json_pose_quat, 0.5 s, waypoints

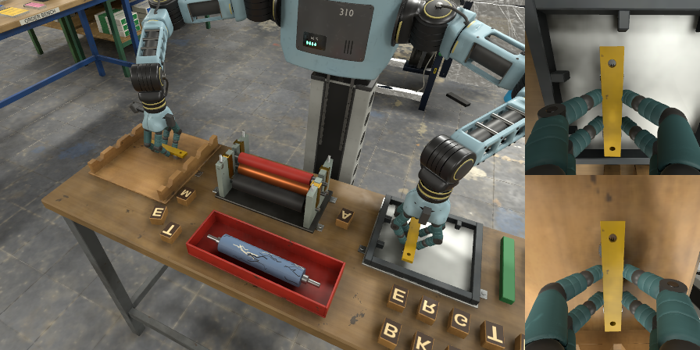R 450 -350 851, 0 0 -100, -100 -1 0, 15, tips 18 -15 129, 19 16 130, -19 16 130, -19 -15 130. L 451 341 849, 0 0 -100, -1 100 0, 15, tips 19 15 129, 19 -16 130, -19 -15 131, -19 15 130. Base. Camera 1025 273 1469, -65 -35 -67, -46 89 -1
{"right": {"position": [0.450, -0.350, 0.851], "rotation": [0.001, 0.709, -0.705, -0.001], "gripper": 0.015, "thumb": [0.018, -0.015, 0.129], "index": [0.019, 0.016, 0.130], "middle": [-0.019, 0.016, 0.130], "ring": [-0.019, -0.015, 0.130]}, "left": {"position": [0.451, 0.341, 0.849], "rotation": [0.000, -0.007, 1.000, 0.001], "gripper": 0.015, "thumb": [0.019, 0.015, 0.129], "index": [0.019, -0.016, 0.130], "middle": [-0.019, -0.015, 0.131], "ring": [-0.019, 0.015, 0.130]}, "base": [0.000, 0.000, 0.000]}

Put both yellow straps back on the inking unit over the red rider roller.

{"right": {"position": [0.451, -0.351, 0.864], "gripper": 0.000, "thumb": [0.018, 0.016, 0.110], "index": [0.019, -0.030, 0.092], "middle": [-0.019, -0.030, 0.093], "ring": [-0.019, 0.030, 0.093]}, "left": {"position": [0.451, 0.341, 0.862], "gripper": 0.000, "thumb": [0.019, -0.017, 0.109], "index": [0.019, 0.030, 0.092], "middle": [-0.019, 0.031, 0.091], "ring": [-0.019, -0.030, 0.092]}}
